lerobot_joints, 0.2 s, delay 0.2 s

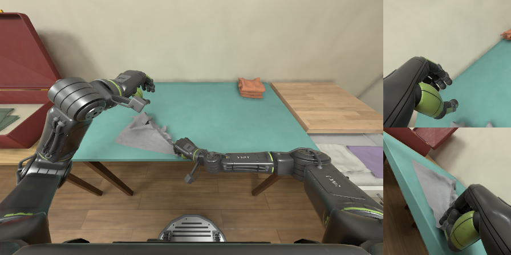R joints 56 30 -97 107 -18 -33 82, 438 80 813, 35 41 -84, 54 64 54, 0, tips 21 44 80, 18 41 121, 6 43 75, -10 41 66, -22 39 60. L joints 51 39 -26 136 34 -90 40, 484 152 1107, 51 -13 -85, -82 21 -53, 29, tips 15 -25 125, 21 -69 125, 4 -69 125, -12 -69 121, -28 -71 109. Torso joints 397. Base. Head 0 48. Camera 102 3 1365, 67 0 -74, 0 -100 0
{"right_j1.pos": 56.2, "right_j2.pos": 29.7, "right_j3.pos": -97.1, "right_j4.pos": 107.5, "right_j5.pos": -18.2, "right_j6.pos": -33.3, "right_j7.pos": 82.0, "right_grip.pos": 0, "right_thumb_x.pos": 21.4, "right_thumb_y.pos": 44.2, "right_thumb_z.pos": 80.2, "right_index_x.pos": 18.4, "right_index_y.pos": 41.2, "right_index_z.pos": 121.4, "right_middle_x.pos": 5.9, "right_middle_y.pos": 43.3, "right_middle_z.pos": 74.7, "right_ring_x.pos": -10.2, "right_ring_y.pos": 40.5, "right_ring_z.pos": 66.5, "right_little_x.pos": -22.4, "right_little_y.pos": 38.5, "right_little_z.pos": 59.6, "left_j1.pos": 50.8, "left_j2.pos": 38.5, "left_j3.pos": -26.2, "left_j4.pos": 135.6, "left_j5.pos": 33.7, "left_j6.pos": -89.8, "left_j7.pos": 39.5, "left_grip.pos": 30, "left_thumb_x.pos": 14.9, "left_thumb_y.pos": -25.3, "left_thumb_z.pos": 124.6, "left_index_x.pos": 21.0, "left_index_y.pos": -69.1, "left_index_z.pos": 124.9, "left_middle_x.pos": 4.0, "left_middle_y.pos": -68.7, "left_middle_z.pos": 125.1, "left_ring_x.pos": -12.1, "left_ring_y.pos": -69.1, "left_ring_z.pos": 121.2, "left_little_x.pos": -27.9, "left_little_y.pos": -70.8, "left_little_z.pos": 109.2, "t1.pos": 397.3, "forward.pos": 0.0, "left.pos": 0.0, "turn_left.pos": 0.0, "pan.pos": 0.1, "tilt.pos": 47.9}

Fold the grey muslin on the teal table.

{"right_j1.pos": 57.2, "right_j2.pos": 30.4, "right_j3.pos": -97.3, "right_j4.pos": 109.4, "right_j5.pos": -16.7, "right_j6.pos": -34.5, "right_j7.pos": 81.2, "right_grip.pos": 0, "right_thumb_x.pos": 21.6, "right_thumb_y.pos": 44.4, "right_thumb_z.pos": 80.5, "right_index_x.pos": 17.4, "right_index_y.pos": 39.4, "right_index_z.pos": 120.5, "right_middle_x.pos": 5.8, "right_middle_y.pos": 43.3, "right_middle_z.pos": 74.6, "right_ring_x.pos": -10.2, "right_ring_y.pos": 40.5, "right_ring_z.pos": 66.4, "right_little_x.pos": -22.4, "right_little_y.pos": 38.5, "right_little_z.pos": 59.5, "left_j1.pos": 50.8, "left_j2.pos": 38.5, "left_j3.pos": -26.2, "left_j4.pos": 135.7, "left_j5.pos": 33.7, "left_j6.pos": -89.9, "left_j7.pos": 39.6, "left_grip.pos": 30, "left_thumb_x.pos": 14.7, "left_thumb_y.pos": -24.7, "left_thumb_z.pos": 124.5, "left_index_x.pos": 20.9, "left_index_y.pos": -69.2, "left_index_z.pos": 125.7, "left_middle_x.pos": 4.1, "left_middle_y.pos": -68.5, "left_middle_z.pos": 124.8, "left_ring_x.pos": -12.1, "left_ring_y.pos": -69.2, "left_ring_z.pos": 121.1, "left_little_x.pos": -28.0, "left_little_y.pos": -70.7, "left_little_z.pos": 109.3, "t1.pos": 397.2, "forward.pos": 0.0, "left.pos": 0.0, "turn_left.pos": 0.0, "pan.pos": 0.1, "tilt.pos": 47.9}
